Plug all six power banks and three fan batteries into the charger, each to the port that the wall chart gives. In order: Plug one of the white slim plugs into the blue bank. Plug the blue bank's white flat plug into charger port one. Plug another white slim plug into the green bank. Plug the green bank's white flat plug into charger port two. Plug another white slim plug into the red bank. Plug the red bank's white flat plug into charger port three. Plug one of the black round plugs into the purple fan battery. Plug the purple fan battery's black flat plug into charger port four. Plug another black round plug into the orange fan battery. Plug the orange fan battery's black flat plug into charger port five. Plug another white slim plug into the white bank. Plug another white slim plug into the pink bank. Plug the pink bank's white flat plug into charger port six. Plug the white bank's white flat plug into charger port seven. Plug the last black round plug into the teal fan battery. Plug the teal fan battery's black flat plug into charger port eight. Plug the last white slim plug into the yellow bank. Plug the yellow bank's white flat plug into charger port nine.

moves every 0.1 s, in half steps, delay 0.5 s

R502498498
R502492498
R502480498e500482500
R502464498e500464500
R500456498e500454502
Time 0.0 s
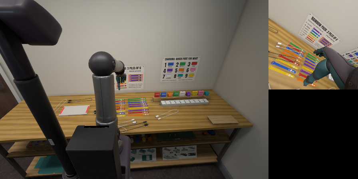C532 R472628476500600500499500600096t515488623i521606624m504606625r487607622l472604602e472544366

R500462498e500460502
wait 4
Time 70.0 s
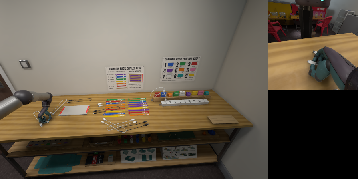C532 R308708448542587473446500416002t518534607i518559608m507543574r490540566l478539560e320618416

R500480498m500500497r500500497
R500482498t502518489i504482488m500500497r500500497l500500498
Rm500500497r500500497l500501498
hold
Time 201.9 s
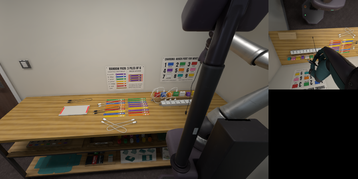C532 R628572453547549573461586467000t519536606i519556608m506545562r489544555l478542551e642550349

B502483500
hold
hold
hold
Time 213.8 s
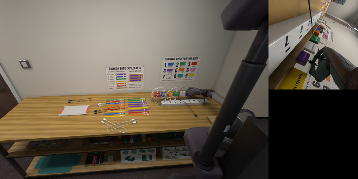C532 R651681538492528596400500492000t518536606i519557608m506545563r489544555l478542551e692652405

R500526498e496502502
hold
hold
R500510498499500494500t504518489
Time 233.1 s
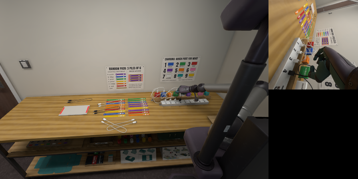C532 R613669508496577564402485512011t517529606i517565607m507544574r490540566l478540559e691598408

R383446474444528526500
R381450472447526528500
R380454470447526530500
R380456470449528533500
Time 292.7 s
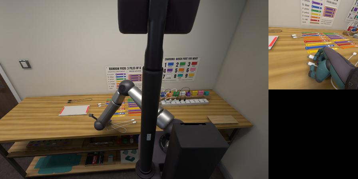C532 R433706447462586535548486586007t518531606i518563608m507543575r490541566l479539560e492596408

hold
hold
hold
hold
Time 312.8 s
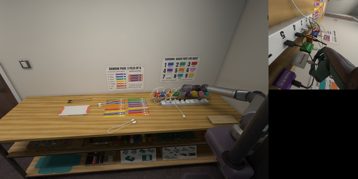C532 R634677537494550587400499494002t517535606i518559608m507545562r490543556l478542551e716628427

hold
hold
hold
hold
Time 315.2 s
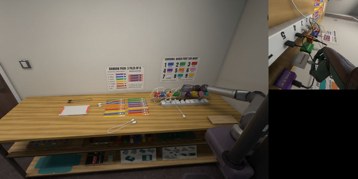C532 R634677536494550587400499494001t516536606i518558608m507545562r490543556l478542551e716628426

R492508497504500464500
R488508497503500454500
R492506497503500462500
R498506498
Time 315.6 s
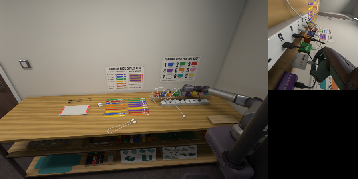C532 R634677536488550586401486494001t516536606i518558608m507545562r490543556l478542551e717640423

R502506498500500500500
R508506497497500522500
R512508497497500538500
R514508499495500546500
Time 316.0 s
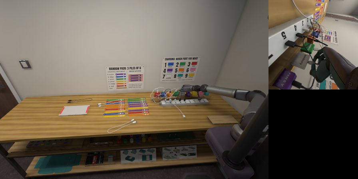C532 R633678536496550587400504494001t516536605i518558608m507545562r490543556l478542551e715627427

R512510501497500538500
R508510499
R502510498500500500500
R496508498503500478500
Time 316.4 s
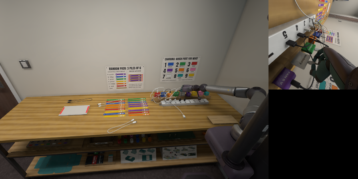C532 R633678536496549587400504494001t516536605i518558608m507545562r490543556l478542551e713621429

R492508499504500464500
R490508499503500458500
R494506498502500464500
hold
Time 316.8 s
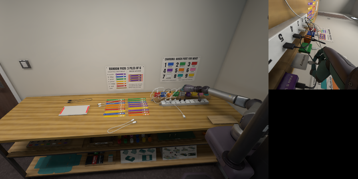C532 R634678536487549586401485494001t515536605i518559608m507545562r490543556l478542551e717642423

R502506498500500498500
R508508497499500518500
R508508497497500522500
R508508497
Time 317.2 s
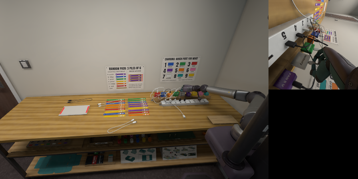C532 R633678536496549587400503494001t515536605i518558608m507545562r490543556l478542551e715629427

hold
R504508500500500502500
hold
hold
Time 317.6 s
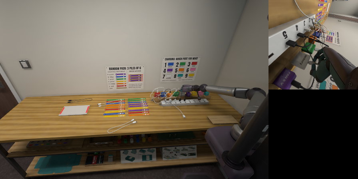C532 R633678536496549587400503494001t515536605i518559608m507545562r490543556l478542551e714622428

R502494498
R502490498
hold
hold
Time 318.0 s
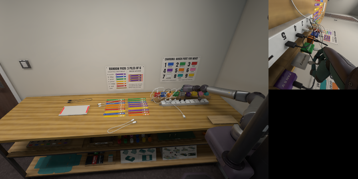C532 R634678536494550587400499494001t515536605i518559608m507545562r490543556l478542551e716630426

hold
hold
hold
hold
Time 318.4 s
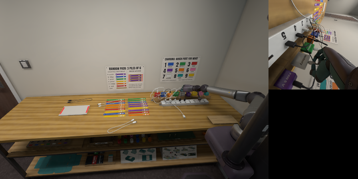C532 R634678536494550586400499494001t516536606i518559608m507545562r490543556l478542551e716629426

hold
hold
R500506498
R500514498
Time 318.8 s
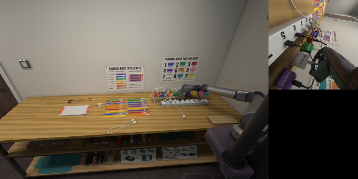C532 R634677536494550586400499494001t517536606i518558608m507545562r490543556l478542551e716629426

R500514498
hold
hold
hold
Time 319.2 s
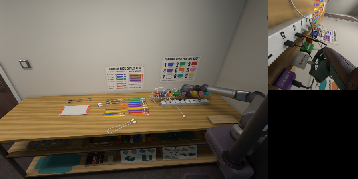C532 R634677536494550587400499494001t517536606i518558608m507545562r490543556l478542551e716629426

hold
R500504498t504517491i504483489m500499501r500500501l500500501
R500498498t503508496i502491494m500499505r500499502l501498502
Rt502498501i500501498m500499508r500498506l500499504
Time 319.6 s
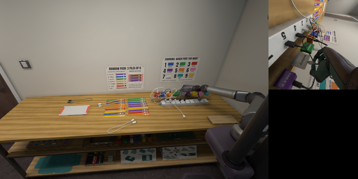C532 R634678536494549587400499494001t516536605i518558608m507545562r490543556l478542551e716630426

R502496498t502495501i499505500m500501508r500498509l500498505
R502492500504500500500t502494501i499506500m500501504
R502486500508498499500t501495501i499505501m500500502l500500502
R500482500512498499500t500498500i500501500m500500502r500500502l501500502
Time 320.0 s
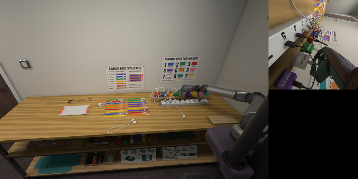C532 R634678536494550587400499494001t515536606i518558608m507545563r490542556l478542551e716630426

R500484500512498499500
R500488500t500501500m500500502
Rl500500501
Rm500499501l500500501
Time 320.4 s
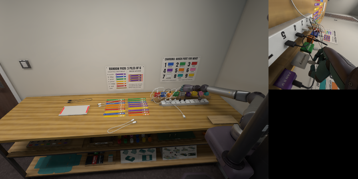C532 R634677537494549587400499494009t518531606i518564608m507545571r490540565l478539557e716629426

hold
hold
hold
Rt500505500i501495500
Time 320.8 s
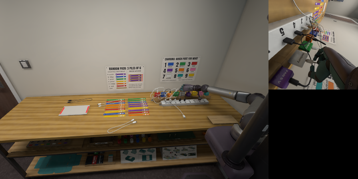C532 R634675537493544589400500493009t518530607i518564608m507544573r490540566l479539558e717631425

R498500496
Ri501495500
Ri500501500
hold
Rt500499498i500496498
R500504498t500504496i501491496m500500497r500500497l500500498
R502510498t501506496i502490496l501500497
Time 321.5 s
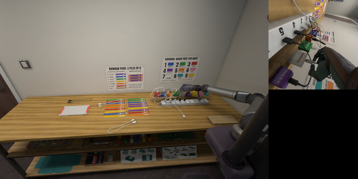C532 R634674537493544590400500493003t518534607i519560608m507544574r490540566l479539559e717632425

R502514498t501507497i502492496m500500497r500500497
R502518498t502509496i502490495m500500497r500500497l501501498
R502520498t502511495i502488494m500500497r500500497l501500498
R502522498t503513493i502486492m500500497r500500497l500500498
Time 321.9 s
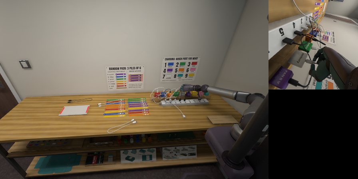C532 R634675537493544590400500493002t518535606i518559607m507544574r490540566l478539559e717631425

R502524498t503515492i500484490m500500497r500500497l500500498
Rt504516492i499482489m500500497l500500498
R504508498t505517491i503481488m500500497r500501497l500501498
R502498500t505517491i503480487m500500497l500501498
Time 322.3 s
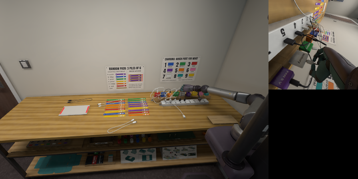C532 R634676537493544590400499493001t516535605i520558607m507544570r490540562l479540556e717633425

R502496500i504480487m500501498
Rm500501498r499501499l500501499
hold
hold
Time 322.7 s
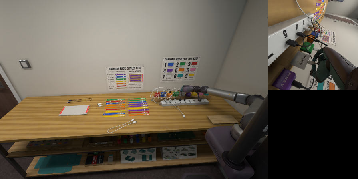C532 R634677536493544590400499493000t514536605i519559609m507544566r490540559l479540553e717635425

Rt505518490r500501499
Rt504516491i504482488m500500501r500501500
Rt503508496i502491493m500499505r500500503l500499501
Rt502499500i500501498m500498508r500499504l501498506
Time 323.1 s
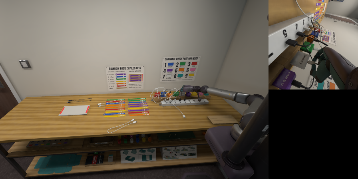C532 R634677537493544589400500493001t515535605i518558609m507545563r490541557l478541551e717634425

Rt502495502i499505499m500500506r500498507l500498505
Rt502494502i499506500m500500504r500499506
Ri499505500m500500503r500499505l500500502
Rt500499500i500502500m500500502r500500502
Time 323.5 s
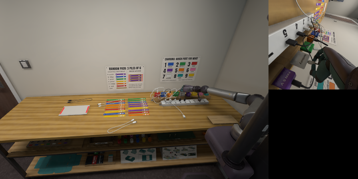C532 R634677537493544590400500493001t515535605i518558609m507545563r490542557l478542551e717634425

Ri500499500m499500503r500500501l501500502
Ri500499500
Rm500500502l500500502
R500496498
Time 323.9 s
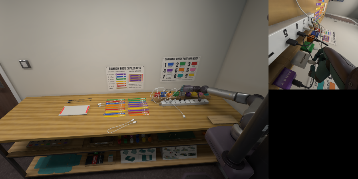C532 R634677537493544590400500493008t517530607i518564608m507544571r490540564l478539556e717634425

R500492498l500500501
R500488500
R500486500
R500486500
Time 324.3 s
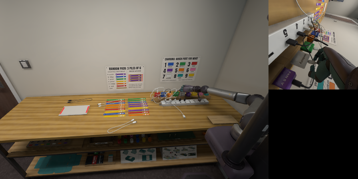C532 R634677537493544590400500493009t517530606i518564608m506543574r490540566l479539559e717634425

hold
hold
hold
hold
hold
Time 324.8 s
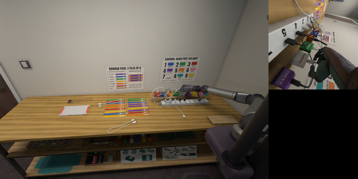C532 R634676537493544590400500493008t517530606i518564608m506543574r490540566l478539560e717633425

Rt500505500i501495500
hold
R498498498i500497500
Ri499501500
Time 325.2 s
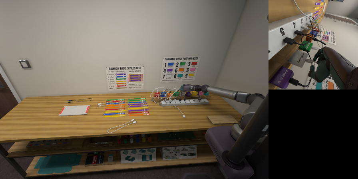C532 R634675537493544590400500493008t517530606i518564608m506543574r490540566l478539560e717632425

Rt500501500
Rt500501500
Rt500502500
Rt500503500
hold
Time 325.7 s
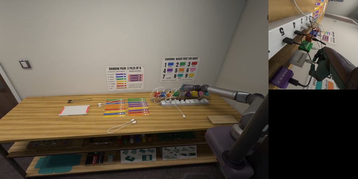C532 R634675537493544590400500493002t517535607i518561608m506543574r490540566l478539560e717632425

hold
Rt501500498i501496498m500500499
Rt501504496i502491496m500500497r500500497l500500497
Rt501506495i502491495l501500497
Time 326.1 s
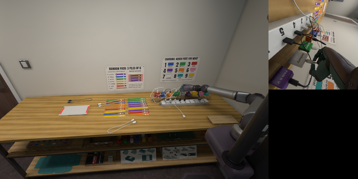C532 R634675537493544590400500493001t517537607i518562608m506543574r490540566l478539560e717632425

Ri501492496m500500497r500500497
Ri501492496m500500497r500500497l501501498
Rm500500497l501501498
Rt501506497i502492496m500500497r500500497l500500498
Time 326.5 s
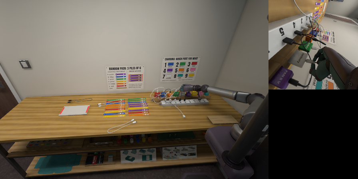C532 R634675537493544590400500493000t518538606i518561608m506543574r490540566l478539560e717632425

Rt501508496i502491495m500500497r500500497l500500498
R500502498t501510495i502489494m500500497l500500498
R502508496t501512493i502488493m500500497r500501497l500501498
R502514496t502514492i503487492m500500497l500501498
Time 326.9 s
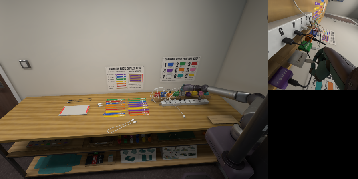C532 R634674537493544590400500493000t518539604i518558607m507544570r490540562l479540556e717632425

R500518496t502516491i503485491
R500524496m500501498r500501499l500501499
R500528498i503484491l500501499
R502532498r499501499
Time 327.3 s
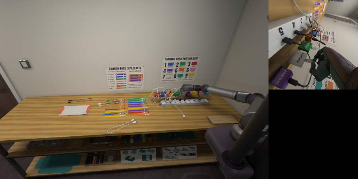C532 R634674537493544590400500493000t518540604i519556606m507544566r490540559l479540553e717632425

R502536498
R502538498
R502530500
R500522500
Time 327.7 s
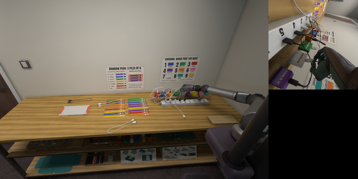C532 R634675537493543590400499493000t518543604i519556606m507544563r490541557l478542551e717632425

R500520502
hold
R500520500
hold
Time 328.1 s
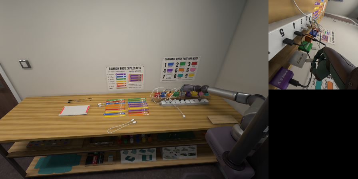C532 R634675536493543590400499493000t518543604i519556606m507545563r490542556l478542551e717633425

hold
R500522502
R500526504
R500528506
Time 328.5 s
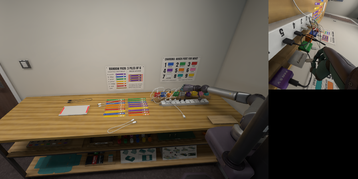C532 R634675536493544590400499493000t518543604i519556606m507545563r490542556l478542551e717633425

R502532506
R502536506
R502538506
R500538500
R498538496
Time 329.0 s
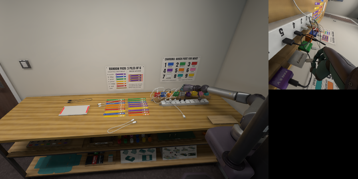C532 R634675537493543590400499493000t518543604i519556606m507545563r490542556l478542551e717633425

R495536490
R495536488
R493534486
R493532488
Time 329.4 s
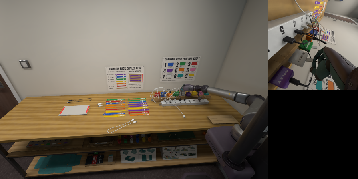C532 R634675538493543590400499493000t517543604i519555606m507545563r490542556l478542551e716634425

R493534488t502515490r500501500
hold
R492524495
R490514499
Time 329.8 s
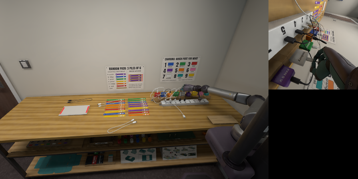C532 R635675537493543590400498494000t518542604i519555606m507545563r490542556l478542551e717635425

R488512499
hold
R492512497
Ri503485491
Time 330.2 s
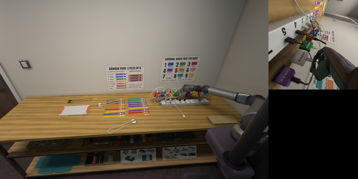C532 R635675537493543590400498493000t518542604i519555606m507545563r490542556l478542551e717634424

hold
hold
hold
R498498498500500500500
